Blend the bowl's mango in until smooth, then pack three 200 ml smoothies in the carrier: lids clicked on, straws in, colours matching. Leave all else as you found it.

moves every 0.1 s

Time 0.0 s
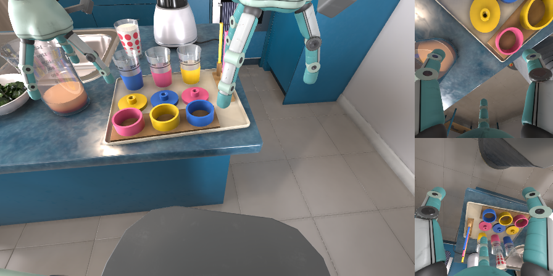C549 R517541317500600500401500512142t500418647i571541647m429541647e581504299 L425562346500600500599500488142t500582647i571459647m429459647e381527297 E507549

R501499499 L501498499
R501498499 L501497499
R501494498e499496501 L501494499e502495502
R501488498e499490501 L501488498e501490502
R501481498e500483501 L501481498e501483502
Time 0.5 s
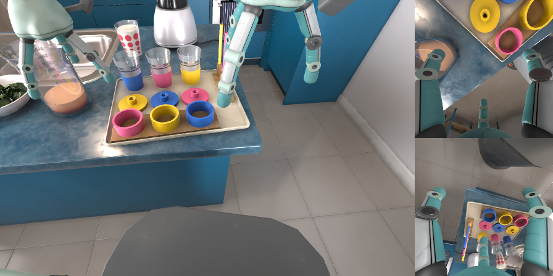C549 R517541317500600500401500512142t500418647i571541647m429541647e581505299 L425561346500600500599500488142t500582647i571459647m429459647e381527297 E507549

R501475498e500477501 L501475498e501477502
R501470498e499472500 L501469498e502472502
R501465499e498468498 L501464499e503467501
R501465499e498468498 L501464499e503468502
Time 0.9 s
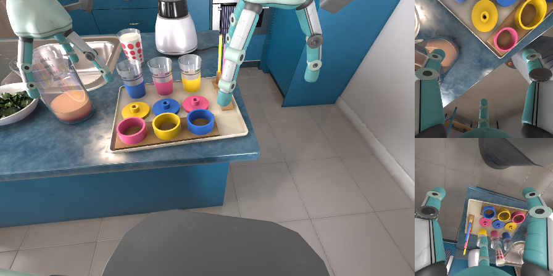C549 R517540317500600500401500512142t500418647i571541647m429541647e581505299 L425560346500600500599500488142t500582647i571459647m429459647e381528297 E507549

R501467499e498470499 L501466499e502469502
R501469499e499472501 L501469499e502471502
R501471499e500473502 L501471499e501472502
R501469499e499471501 L501469499e501470502
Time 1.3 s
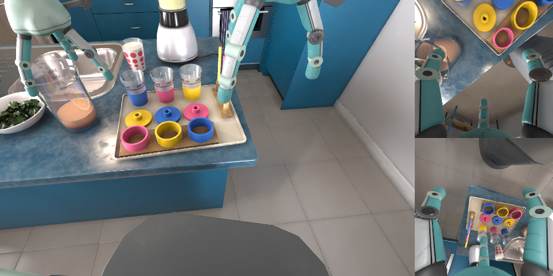C549 R517540317500600500401500512142t500418647i571541647m429541647e581504299 L425560346500600500599500488142t500582647i571459647m429459647e381527297 E507549

R501470498e500471501 L501469498e501471502
R501469498e499470501 L501468498e501470502
R501468498e500470501 L501467498e501470502
R501467498e499469501 L501467498e502469502
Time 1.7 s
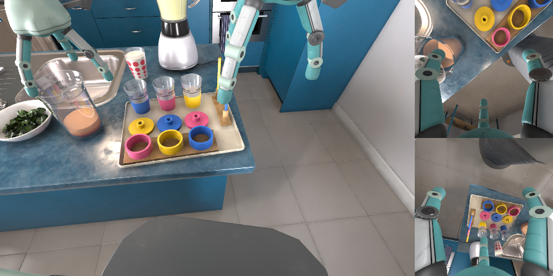C549 R517540317500600500401500512142t500418647i571541647m429541647e581504298 L425560346500600500599500488142t500582647i571459647m429459647e381527297 E507549

R501469499e500471501 L501468499e501470502
R501469499e499471501 L501469499e502470502
R501470499e499471501 L501469499e502470502
R501469498e499471501 L501469499e502470502
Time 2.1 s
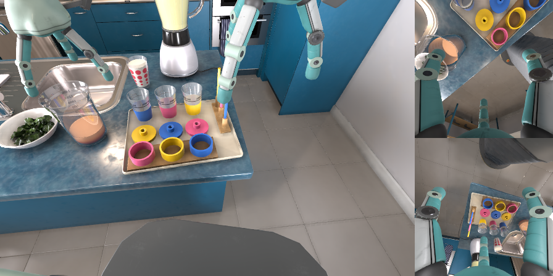C549 R517540317500600500401500512142t500418647i571541647m429541647e581504298 L425560346500600500599500488142t500582647i571459647m429459647e381527297 E507549

R501470498e500471501 L501469498e501470502
R501469498e500471501 L501469498e501470502
R501469498e499471501 L501468498e501470502
R501470498e500472501 L501469498e502471502
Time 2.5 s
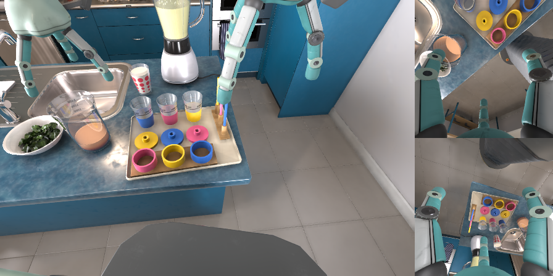C549 R517540317500600500401500512142t500418647i571541647m429541647e581504298 L425560346500600500599500488142t500582647i571459647m429459647e381527297 E507549

R501470498e499473501 L501470499e502472502
R501472498e499474501 L501472499e502473502
R501475499e500476502 L501475499e501476503
R501480499e501480504 L501479498e500479503
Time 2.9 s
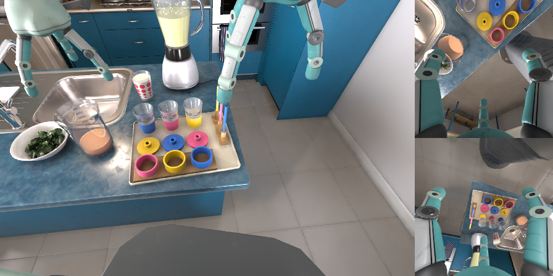C549 R517540317500600500401500512142t500418647i571541647m429541647e581504298 L425560346500600500599500488142t500582647i571459647m429459647e381527297 E507549

R501487499e501486504 L501486498e500486503
hold
R502497498
hold
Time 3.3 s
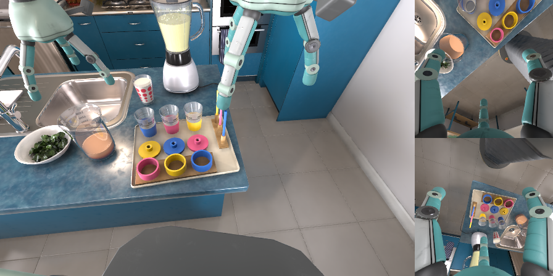C549 R517542317500600500401500512142t500418647i571541647m429541647e581505299 L425562346500600500599500488142t500582647i571459647m429459647e381527297 E507549

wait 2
L502497498
hold
E494501
E475505
